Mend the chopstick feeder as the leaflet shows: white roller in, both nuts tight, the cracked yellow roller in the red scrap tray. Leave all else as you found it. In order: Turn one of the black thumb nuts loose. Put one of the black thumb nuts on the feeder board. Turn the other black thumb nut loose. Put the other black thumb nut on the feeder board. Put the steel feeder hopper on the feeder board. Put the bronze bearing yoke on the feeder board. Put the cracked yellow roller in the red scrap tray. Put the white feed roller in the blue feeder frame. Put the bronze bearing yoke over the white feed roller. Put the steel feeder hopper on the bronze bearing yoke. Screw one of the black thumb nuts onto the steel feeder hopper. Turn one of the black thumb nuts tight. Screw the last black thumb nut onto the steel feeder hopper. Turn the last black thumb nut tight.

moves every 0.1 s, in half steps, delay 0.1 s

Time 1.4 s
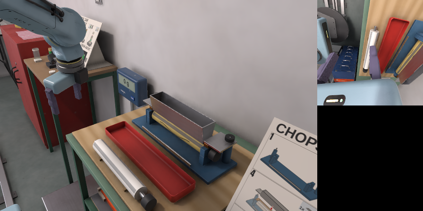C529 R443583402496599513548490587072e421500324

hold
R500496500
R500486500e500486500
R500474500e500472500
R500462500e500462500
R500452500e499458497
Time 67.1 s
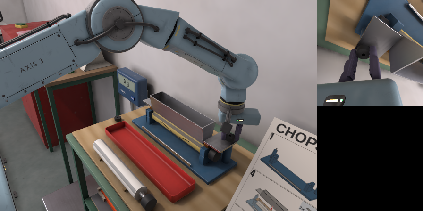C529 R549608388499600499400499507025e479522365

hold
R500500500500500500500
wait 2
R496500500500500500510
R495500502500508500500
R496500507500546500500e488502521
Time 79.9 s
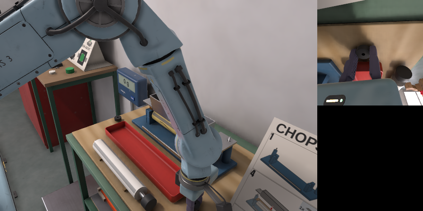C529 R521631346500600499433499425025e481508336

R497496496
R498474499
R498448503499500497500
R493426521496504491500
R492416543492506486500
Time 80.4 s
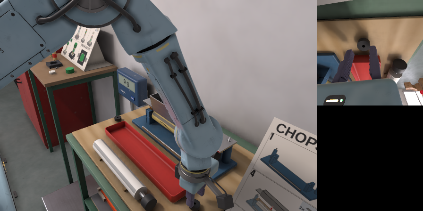C529 R520623346501600498433499426035e478504336

R487416568487508479500e427438581
R486426582483510472500e421450591
R485436592481512469500e421464596
R485444597479512468500e423478597
R483448600477512467500e428490592
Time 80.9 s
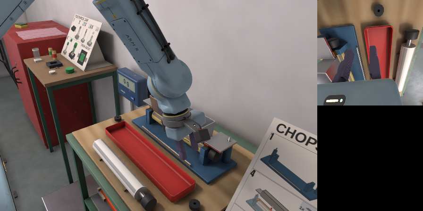C529 R517603366524596483427506432035e459489356

R484452603476512466500e433502586
R485456604476512466500e436516590
R485460604475512467500
R484466603475512467500
R485476597475512470500
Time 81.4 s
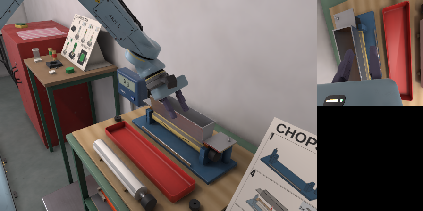C529 R513590394548578460423515438035e441491380

R489492574480508478500
R495506545487506486500
R500506521
R501504507
hold
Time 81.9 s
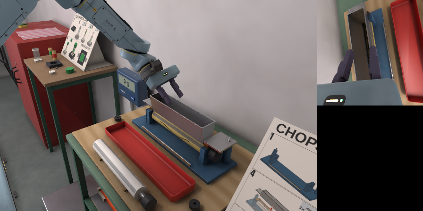C529 R511589408556565448422520440035e433502396

R500502500
hold
hold
R505526503501500498487
R509550508501498498500
R512554511
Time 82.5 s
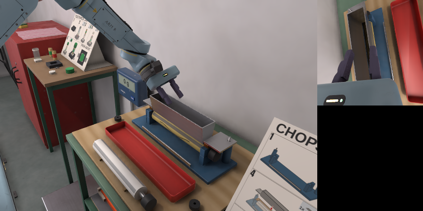C529 R511591408556565449422520440033e433504397

R510540510
R506524506
hold
hold
hold
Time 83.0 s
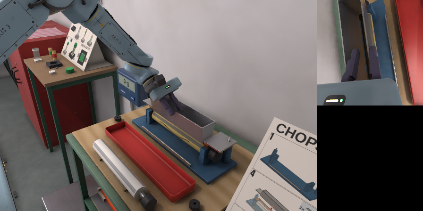C529 R513600410557565449423520440022e436511400

hold
hold
R500500500500500500478
hold
hold
hold
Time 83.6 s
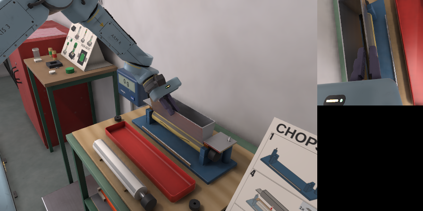C529 R513600410557565449423520440004e436511400

hold
hold
R500492500
R500478500
R502464501
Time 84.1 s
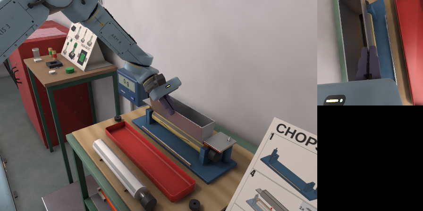C529 R513599410557565449423520440002e436510400

R500460500
R500468500
R500484500499500497500
hold
R499498502501500498500
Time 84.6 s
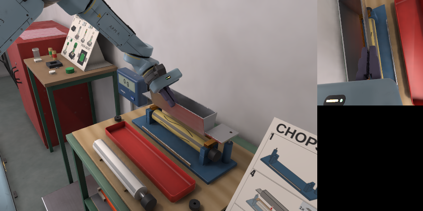C529 R514592410557564449423520440002e435506398

hold
hold
R506472506
R516450512
R543450533
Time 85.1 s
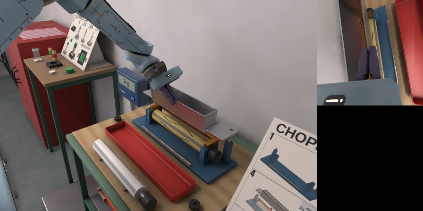C529 R515588411557564449423520440002e435505397

R569478552
R577524559
R566566550500500500500
R547596538
R534608526
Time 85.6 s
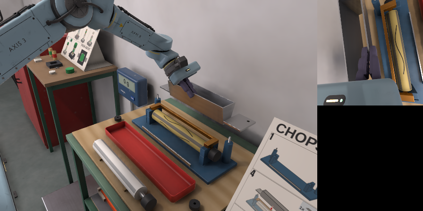C529 R531593424556565448422520440002e446521400

R518602512
R507588504
R499564502
R499542502
R500518500
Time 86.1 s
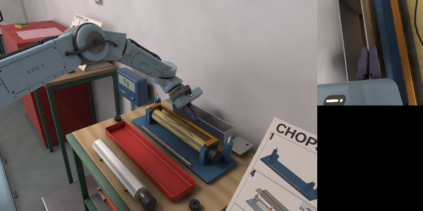C529 R534617426556565449423520440002e452543404

R500504500
hold
hold
R498500499500500500514
R497496498
R494480494
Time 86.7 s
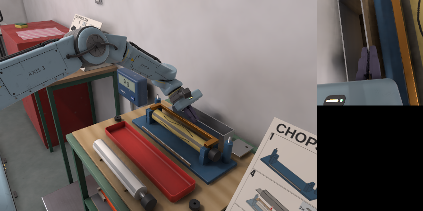C529 R534618426556565449423520440003e452545404

R491462492
R482440488499500502500
R474428481495500504500
R464434471487502511500
R455454466477502517500
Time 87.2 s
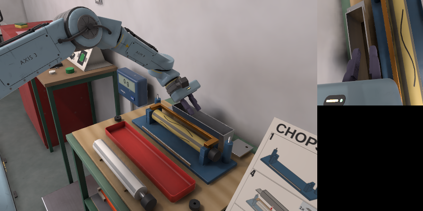C529 R531606423556565448422518440020e448532403

R461482471479500518500
R474506481484500512500
R488512489492502507500
hold
hold
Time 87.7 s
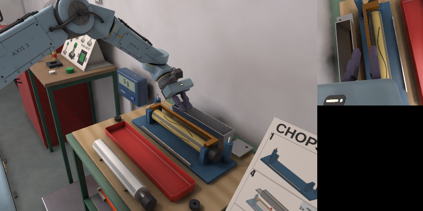C529 R522601417548562438421500439020e445526403

hold
R500526500
R500550500
R503556504497500501500
R504542505
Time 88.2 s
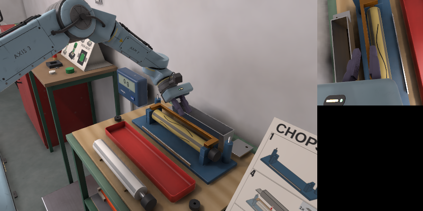C529 R522607417547562438421499439020e446529404

R503524502
hold
hold
hold
hold
R500500500500500500480
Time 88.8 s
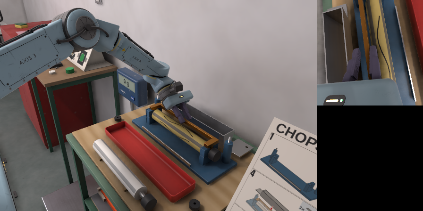C529 R523612417547562437421499439020e447535405

hold
hold
hold
hold
hold
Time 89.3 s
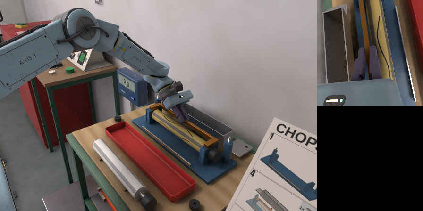C529 R523612417547562437421499439009e447535405

R500498500
R500480500
R500460500
R500446500
R496440503500496500500
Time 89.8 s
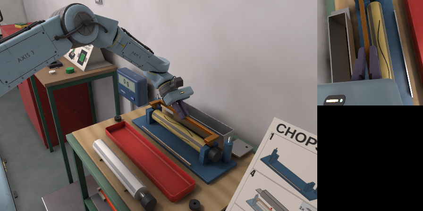C529 R523607417547562437421499439008e447532404

R482430515500482500500
R463422530500464500500
R437436547500444500500
R419456563499426497500
R407480572499416497500
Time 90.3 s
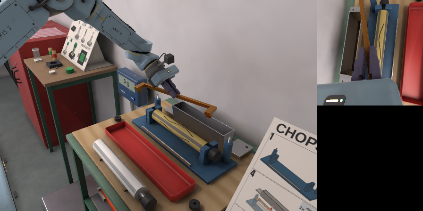C529 R513590425565562456445499416008e435512402

R401496575500414500500
R416510561499430502500
R435518546499446502500e454484500
R445522540500454500500e456498510
R447522537500458500500
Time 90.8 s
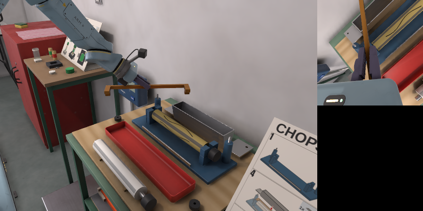C529 R491592442578562507510498401008e414498400

R452528533500462500500
R459534528500466500500
R463536525500468500500e534504496
R460538526500466500500e553504491
R461560529502466501500e554526505
